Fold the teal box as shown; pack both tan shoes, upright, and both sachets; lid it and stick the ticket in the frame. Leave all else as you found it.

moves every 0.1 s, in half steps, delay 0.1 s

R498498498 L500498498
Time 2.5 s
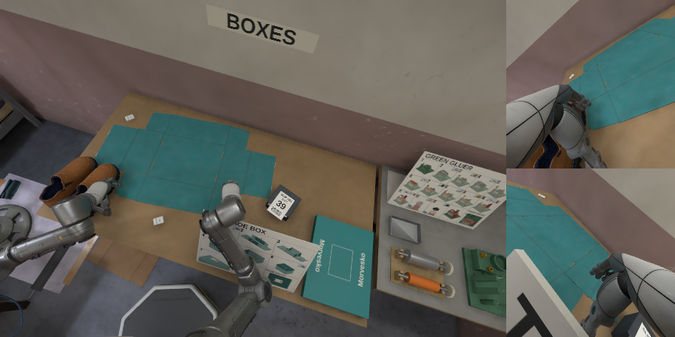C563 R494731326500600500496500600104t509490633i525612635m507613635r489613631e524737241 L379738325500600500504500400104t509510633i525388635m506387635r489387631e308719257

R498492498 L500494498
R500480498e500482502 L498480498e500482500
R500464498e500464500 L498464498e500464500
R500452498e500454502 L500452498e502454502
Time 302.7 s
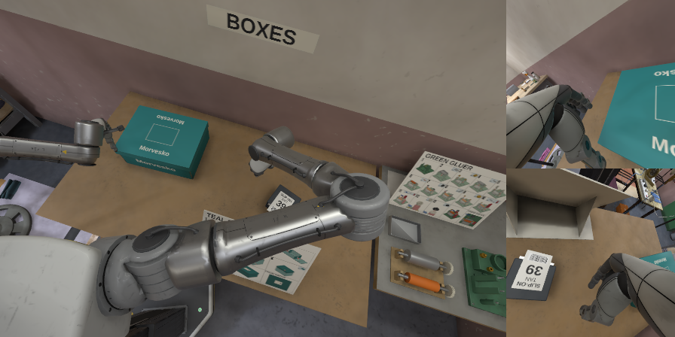C563 R534709351535587535423548459021t514524634i517577636m507547580r489543571e557603282 L371715383500600506556505417091t510503634i525395636m507396636r489395632e301649328

R558500441499468486500
R553504443497468483500
R545510445499470486500
R528528446498478489500
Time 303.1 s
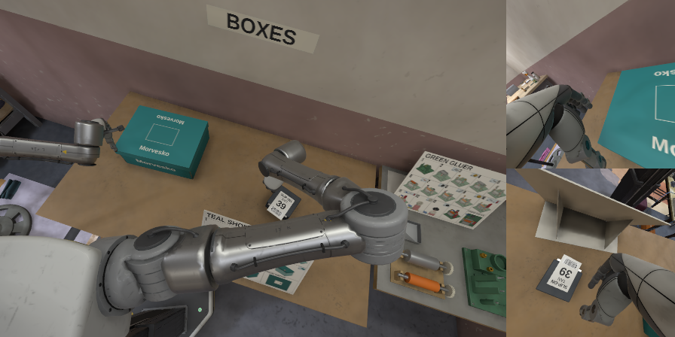C563 R547709338535583544441556441021t514524634i517577636m507547580r489543571e558597272 L371715383500600506556505417091t510503634i525395636m507396636r489395632e301649328

R507546448499486494500
R486562455
R474566463
R480542478
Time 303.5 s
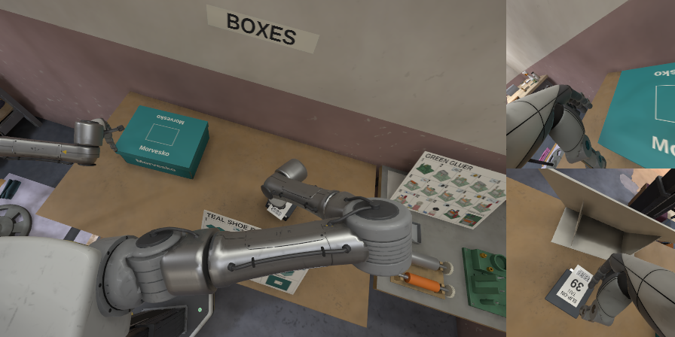C563 R550718327533581548452558435021t514524634i517577636m507547580r489543571e558597269 L371715383500600506556505417091t510503634i525395636m507396636r489395632e301649328

R489514494498500500500
hold
R496502501
R496506499
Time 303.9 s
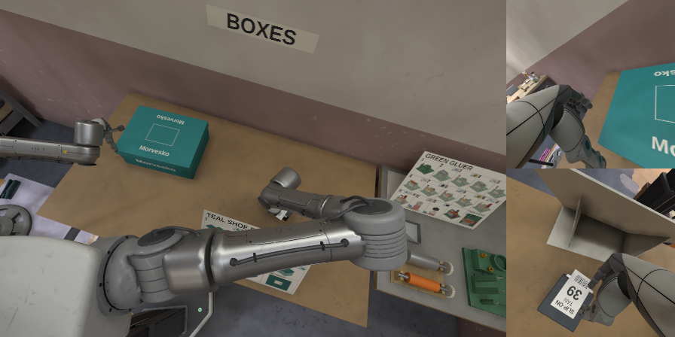C563 R548723324534581547452558434021t514524634i517577636m507547580r489543571e559599270 L371715383500600506556505417091t510503634i525395636m507396636r489395632e301649328

R490528490
R482550478
R478560474
R478558474e503534515
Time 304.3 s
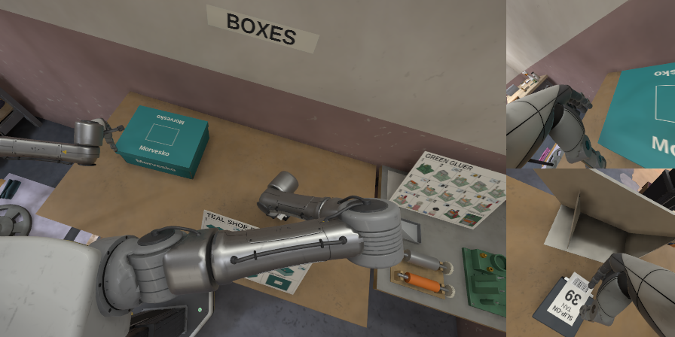C563 R547729322534582547452558434021t514524634i517577636m507547580r489543571e559603272 L371715383500600506556505417091t510503634i525395636m507396636r489395632e301649328

R483554481
R489548492
R495544495500498500500
R496540501
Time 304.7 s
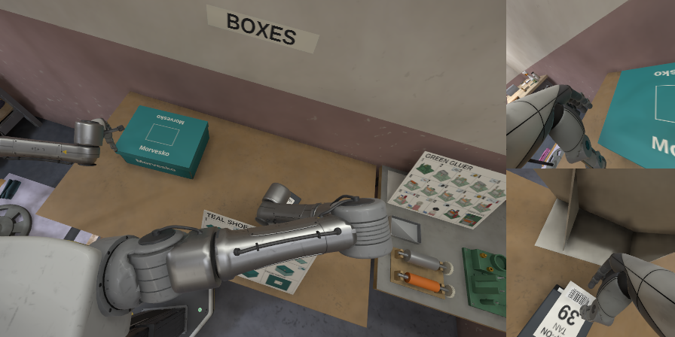C563 R544742317534581547452558434021t514524634i517577636m507547580r489543571e560613276 L371715383500600506556505417091t510503634i525395636m507396636r489395632e301649328

R499530506
R502518511
R503510507
hold
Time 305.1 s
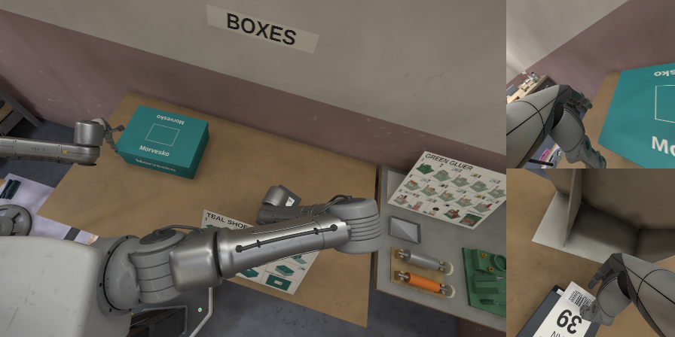C563 R544747318533581547452558434021t514524634i517577636m507547580r489543571e560616278 L371715383500600506556505417091t510503634i525395636m507396636r489395632e301649328

hold
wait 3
R498500502
hold
R496500501
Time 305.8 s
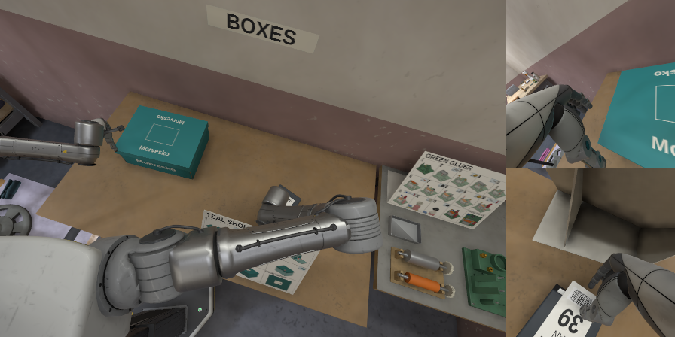C563 R545747318533581548452558434021t514524634i517577636m507547580r489543571e560617278 L371715383500600506556505417091t510503634i525395636m507396636r489395632e301649328

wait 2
R502500502
R506498501
R504498501
hold
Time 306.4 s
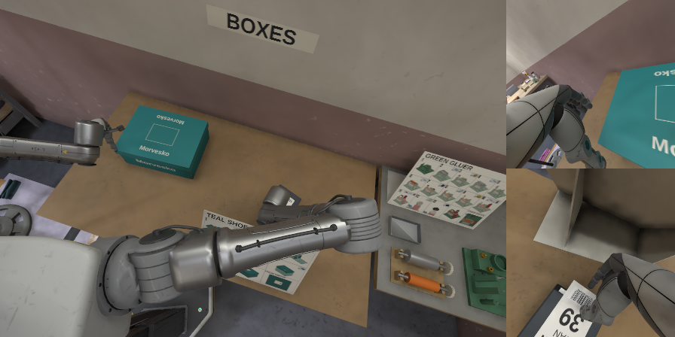C563 R546747318533581548452558434021t514524634i517577636m507547580r489543571e560616278 L371715383500600506556505417091t510503634i525395636m507396636r489395632e301649328

hold
Rt500502500i499497499
Rt501505500i500494499
Ri500494500
Rt501504500
Rt501503500i500496500
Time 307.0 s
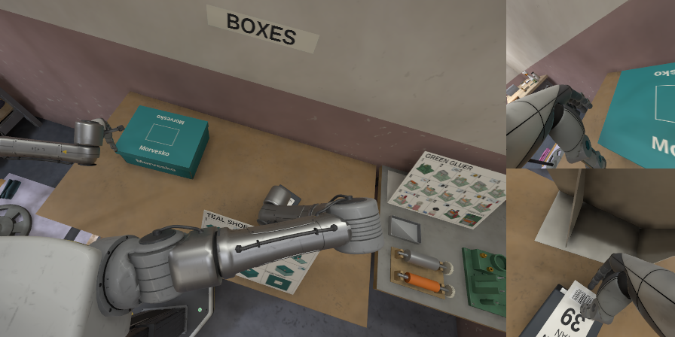C563 R546747318533581548452558434015t515528634i517572635m507547580r489543571e560616278 L371715383500600506556505417091t510503634i525395636m507396636r489395632e301649328

Rt500503500i500495500
Rt500503500i500495500
Rt500503500i500495500
Rt500504500i500494500
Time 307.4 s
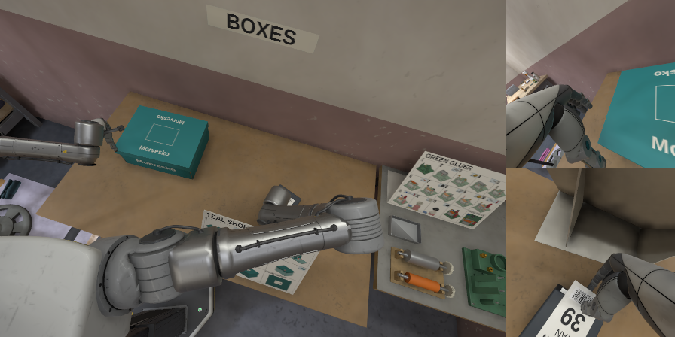C563 R546747318533581548452558434009t515532634i517567636m507547580r489543571e560616278 L371715383500600506556505417091t510503634i525395636m507396636r489395632e301649328

Ri501495500
Rt501504500i501495500
Rt501504500i501494500
Rt500501500i500494500
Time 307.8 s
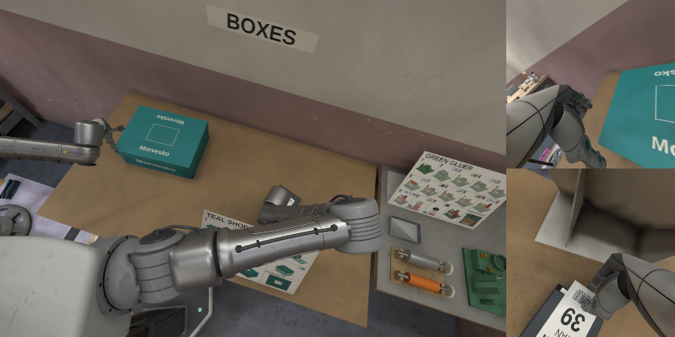C563 R546747318533581548452558434002t516536634i518561636m507547580r489543571e560616278 L371715383500600506556505417091t510503634i525395636m507396636r489395632e301649328

Rt500502500i500497499
Rt500506498i501494497m500500498r500500499
Rt501511496i502490495m500500496r500500497
Rt501514496
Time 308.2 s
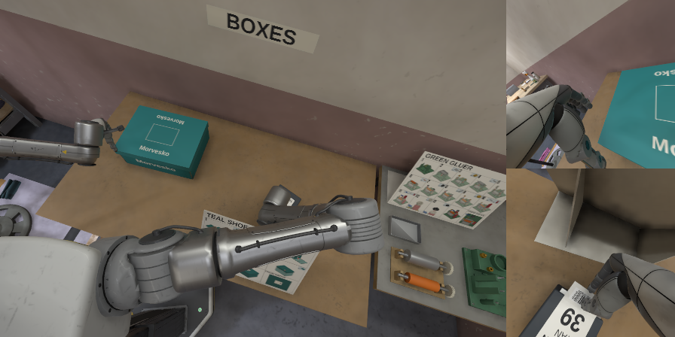C563 R545746318533581548452558434001t516535635i518557636m507547580r489543571e560616278 L370715383500600506556505417091t510503634i525395636m507396636r489395632e301649328

Rt501514496m500500496r500500497
Rt501511497i501497498m500500497r500500497
Rt501510497m500500497r500500497
Rt501510497m500500497r500500497
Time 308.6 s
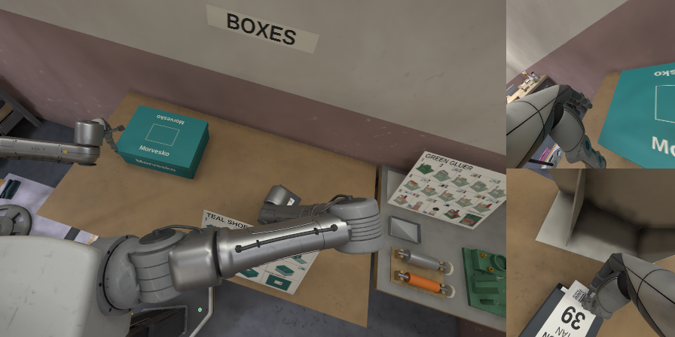C563 R546746319534581548453559434000t516538634i519554634m507547575r489543567e560615278 L371715383500600506556505417091t510503634i525395636m507396636r489395632e301649328

hold
R491498492t501510497m500500497r500501497
R488490488
R485486483t501511496m500500497r500501498
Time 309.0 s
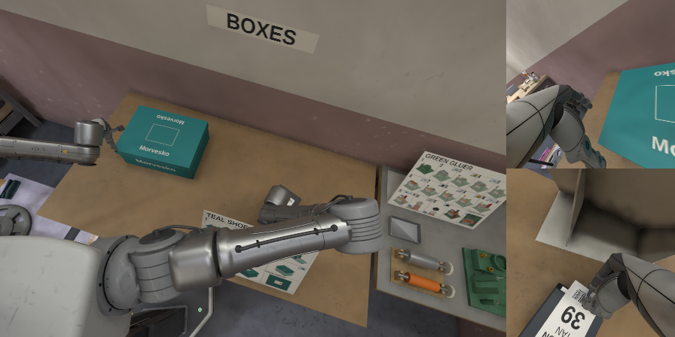C563 R546746319534581548453559434000t516538634i519554633m507547572r489544564e560615277 L371715383500600506556505417091t510503634i525395636m507396636r489395632e301649328

R486480485t501510497m500501497r500501498
R490470490t500507498i500495498
R494458497t500506498r500501499
R497452504t500505498m500501499r500502499
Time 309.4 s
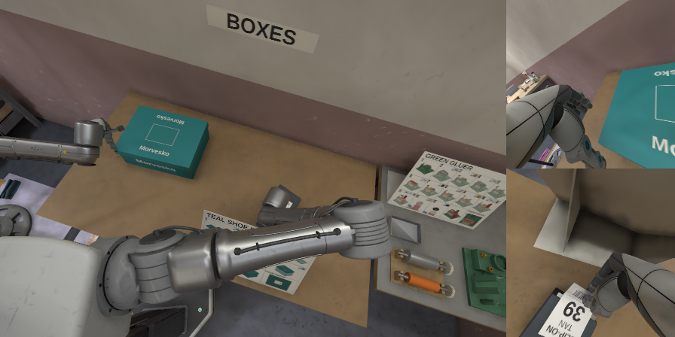C563 R544741315533581548452558434000t517542632i519555634m507548568r489545561e560611275 L370715383500600506556505417091t510503634i525395636m507396636r489395632e301649328

R497450506t500506498
R499450506t500506498
R502448509t500506498
R508444514t500506498
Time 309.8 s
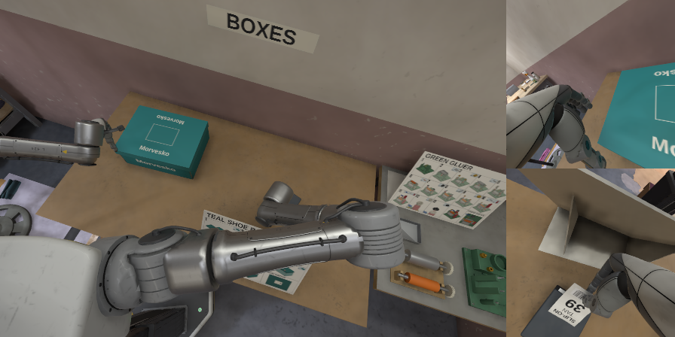C563 R544729315533581548452558434000t517542632i518555634m507549568r489547560e559601270 L371715383500600506556505417091t510503634i525395636m507396636r489395632e301649328

R512440523t500506498
R517440530t500506498
R518440534t500506498
R520440536t500506498
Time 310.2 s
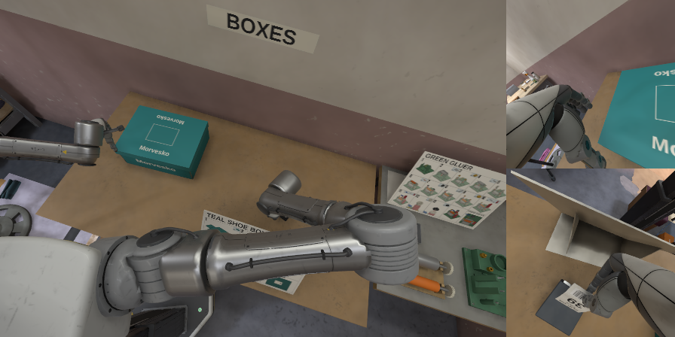C563 R547716319533581548452558434000t517542632i518555634m507549568r489547560e557592265 L371715383500600506556505417091t510503634i525395636m507396636r489395632e301649328

R519444532t500506498
R511466520t500506498
Rt500506498
R497502504t500506498
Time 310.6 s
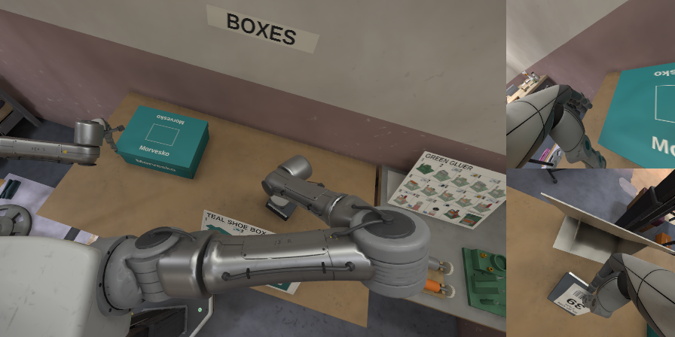C563 R551704325533581548452558434000t517542632i518555634m507549567r489547560e556588262 L371715383500600506556505417091t510503634i525395636m507396636r489395632e301649328

Rt500506498
Rt499506498
Rt499506498
Rt499506498 Lt501496501i500497499m500499500
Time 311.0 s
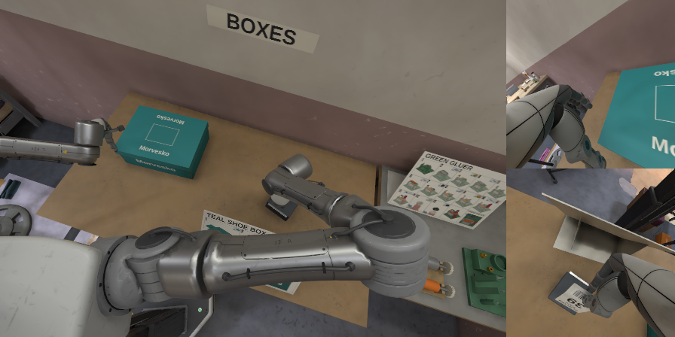C563 R551704326533581548452558434000t517542632i518555634m507549567r489547560e556588262 L371715383500600506556505417091t510503634i525395636m507396636r489395632e301649328

Rt499506498 Lt503477504i501484494m500490500r500496499
Rt499506498 Lt509443499i502469486m499473496r498484496
Rt499506498 Lt515416483i503460476m498450483r495466488
Rt499506498 Lt517417466i503466474m498456481r493458479
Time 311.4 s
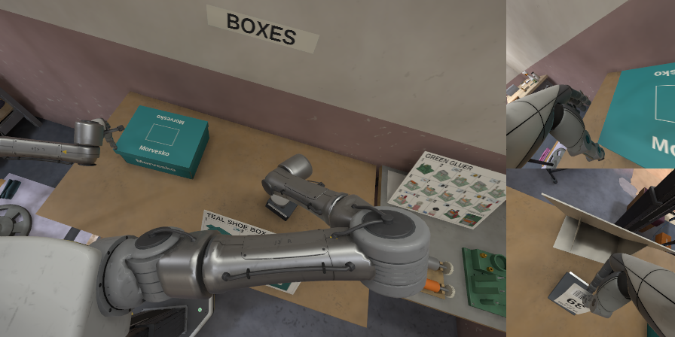C563 R551704325533581548452558434000t517542632i518555634m507549567r489547560e556588262 L371715383500600506556505417083t513481637i526380630m507384636r488390631e301649328

Rt499506498 Lt512446469m499468480r495471484
Rt499506498 Lt506475481r497487490
Rt499506498 Li500499500m500496496
Rt499506498 Lt500502501i501505506m500527518r500509506
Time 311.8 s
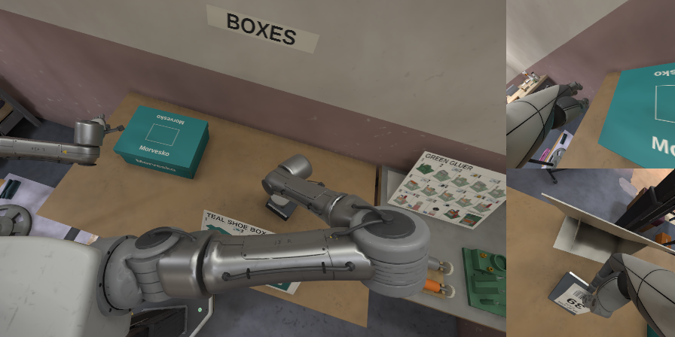C563 R551704326533581548452558434000t517542632i518555634m507549567r489547560e556588262 L371715383500600506556505417043t529400606i529346605m505336613r482350612e301649328

Rt499506498 Lt499505499i502519517m500588519r503558519
Rt501505498 Lt498511499i502525520m501616477r507603491
Lt498512498i501528518m501588437r507596449
Lt498512501r505553439
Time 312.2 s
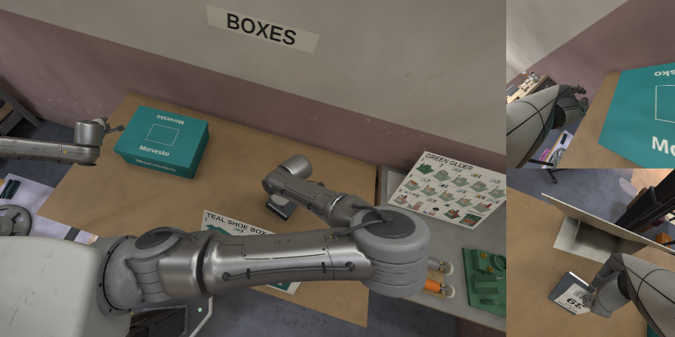C563 R551704325533581548452558434000t517542632i518555634m507549567r489547560e556588262 L371715383500600506556505417000t529403604i531362620m505421631r484408629e301649328

Ri501496499 Lt499506499
Lt500502499i500504502
Lt500501498r500499493
Lt500501500m500500498 B502504500
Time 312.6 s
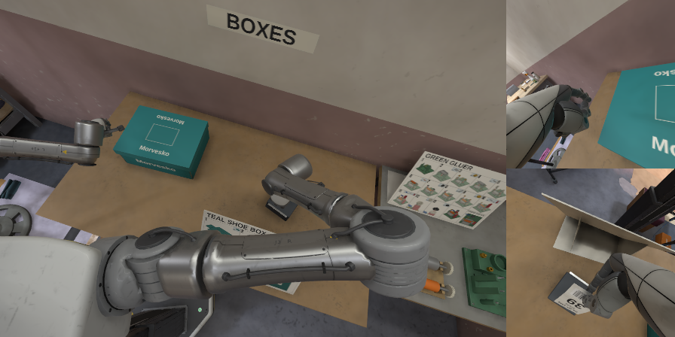C563 R551704325533581548452558434000t517542632i519555634m507549567r489547560e556588262 L371715383500600506556505417000t527413603i531380630m506456571r489461569e301649328

Ri501495498 B508514500
Lt500501500 B516527499
Rt499506498 B524539496
Rt499506498i500495498 B529546494
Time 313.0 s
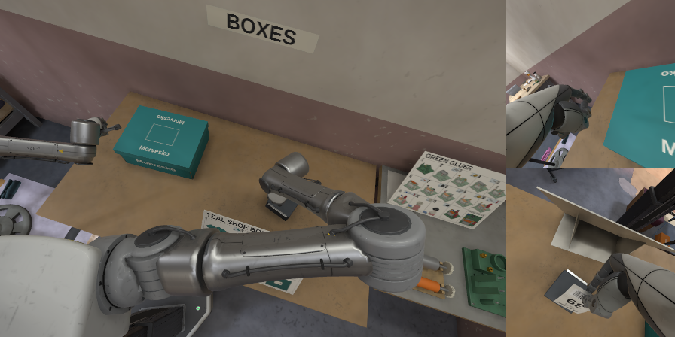C563 R547705328532581548452558434000t517542632i519554634m507549567r489547560e550588266 L366714384498600506557506418000t527414602i531381631m505456570r489460564e294649329

Rt499506498 B529546496
Rt499506498 B525540499
Rt499507498 B516528503
Rt499507498 B507514504
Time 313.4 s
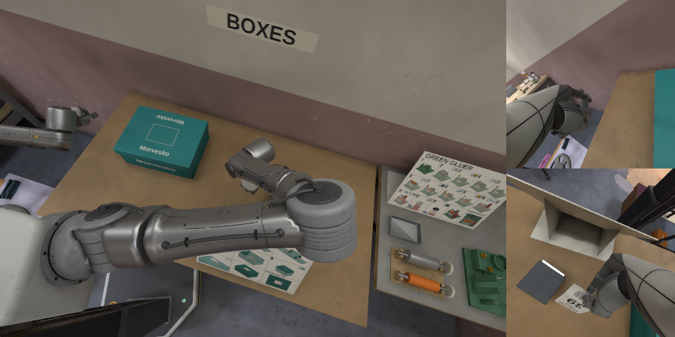C563 R524703338534581547452559434000t517542632i518554634m507549567r489547560e530588274 L343716397500600506556505417000t527414602i531381631m505456570r489460563e274649342

Rt499507498
Rt499507498
Rt499506498
Rt499507498i501494498
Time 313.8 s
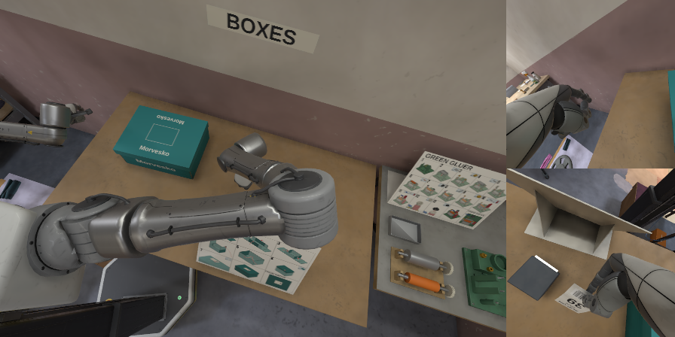C563 R520704341534581547452558434000t517542633i518555634m507549567r489547560e525588277 L340715399500600506556505417000t527414602i531381631m505456570r489460563e270649344

Rt499507498
Rt499507498
Rt499507498i501493498
Rt499507498
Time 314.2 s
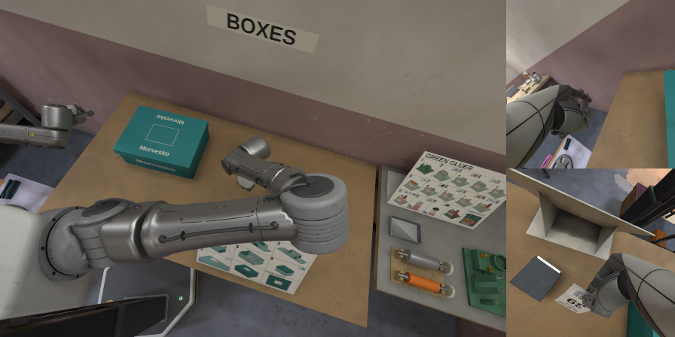C563 R522704340533581548453558434000t517542633i518555634m507549567r489547560e526588277 L341715397499600506556505418000t527414602i531381631m505456570r489460563e270649342

Rt499508498
Rt499509497i501493497
R484502523500508498500t499509497 L509498498500504500500
R456502561500522498500t499509497i501492497 L524490490502510500500
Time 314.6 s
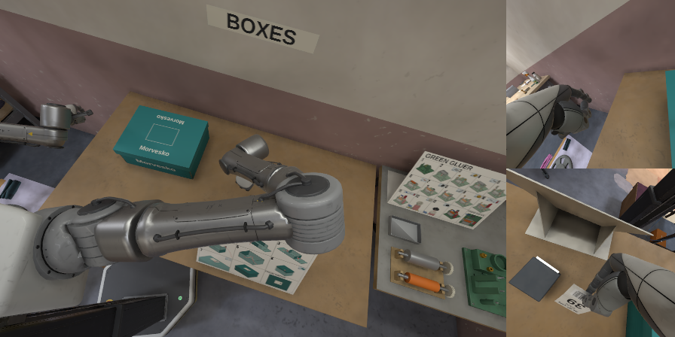C563 R521704340534581548452558434000t517542633i518554635m507549567r489547560e526588277 L340715398500600506556505417000t527414602i531381631m505456570r489460563e270649343

R435504586500532500500t499509497 L541492485502514500500
R424506592500536500500t499509497 L552500483502516502500
R417506584500536498500t499509497 L557506480504518503500e556508527
R408506571500534498500t499509497 L555508476504520501500e556504527
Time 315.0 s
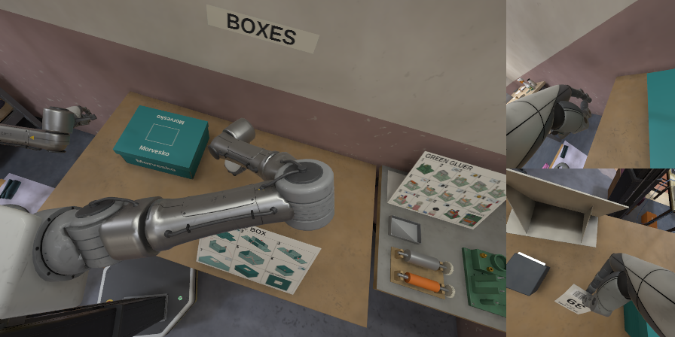C563 R510704355544581540440559446000t517542633i518554635m507549567r489547560e527599291 L349713394499600508548507412000t527414602i531381631m505456570r489460563e273649344

R400504555500534498500t499509497 L553506475504520501500
R394500544500534498500t499509497 L552506473502520500500
R393500541502532498500t499509497 L554506473502520500500
R394504546502530498500t498509497e477532559 L554506473504520501500e569508525
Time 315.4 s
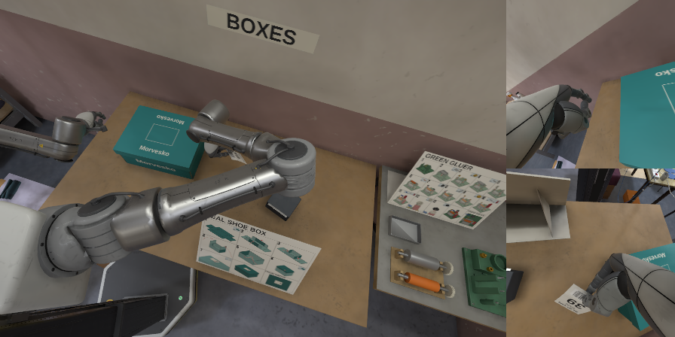C563 R490704368554580527429560464000t517542633i518554635m507549567r489547560e524612309 L362714389499599511534511406000t527414602i531381631m505456570r489460563e279651347

R399504553500528498500t498509497 L555506476504520501500e573504526
R404504560500528500500t498509497 L557508480502520500500e573510522
R405506562500528500500t498509497 L557508480502518500500e574510520
R404506560500526500500t498509497 L557508478502518500500e576506520
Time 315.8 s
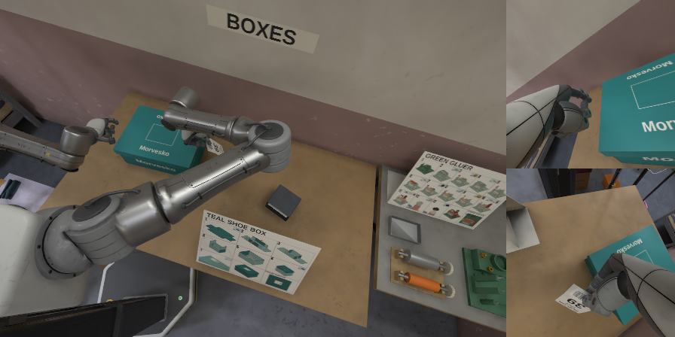C563 R468704378560579514424562481000t517542633i518554635m507549567r489547560e514621329 L374714383500599514519514403000t527414602i531381631m505456570r489460563e287652350

R404504556502524500500t498509497 L555506476502520500500e576506518
R405502550502522498500t498509497 L555506476504520499500e574508516
R402502545502522498500t498509497 L553506475504520499500e577506514
R401502541502520500500t498509497 L553504475504520501500e579506512
